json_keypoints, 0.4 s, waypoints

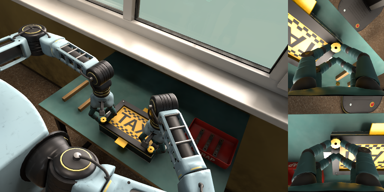R 366 -290 78, 0 0 -100, -1 100 0, 19, tips 19 -18 130, 19 17 130, -19 5 126, -19 -5 126. L 359 -56 77, 0 0 -100, -66 75 0, 19, tips 19 17 130, 19 -18 130, -19 -5 126, -19 6 126. Base. Camera -11 -420 731, 62 32 -72, 55 -83 10
{"right": {"points": [366.2, -290.1, 197.7, 365.9, -309.6, 77.7, 365.6, -270.7, 77.7], "thumb": [18.9, -18.1, 130.2], "index": [18.6, 17.0, 130.3], "middle": [-18.6, 5.3, 126.5], "ring": [-18.6, -5.3, 126.5]}, "left": {"points": [358.7, -56.6, 197.0, 346.1, -41.8, 77.0, 371.9, -71.1, 77.0], "thumb": [19.2, 17.1, 130.0], "index": [18.6, -18.0, 130.3], "middle": [-18.6, -4.7, 126.1], "ring": [-18.6, 5.9, 126.1]}, "base": [0.0, 0.0, 0.000]}

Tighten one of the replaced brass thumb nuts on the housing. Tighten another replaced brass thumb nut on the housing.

{"right": {"points": [363.8, -299.3, 198.1, 357.4, -309.6, 78.1, 369.6, -288.9, 78.1], "thumb": [18.9, -0.1, 123.2], "index": [18.6, -9.5, 117.3], "middle": [-18.6, -8.2, 119.0], "ring": [-18.6, 8.2, 119.0]}, "left": {"points": [363.5, -66.4, 198.4, 361.3, -54.4, 78.5, 365.7, -77.4, 78.4], "thumb": [19.0, -1.6, 121.9], "index": [18.6, 11.4, 114.8], "middle": [-18.6, 10.9, 116.6], "ring": [-18.6, -9.7, 117.1]}, "base": [0.0, -0.1, 0.000]}
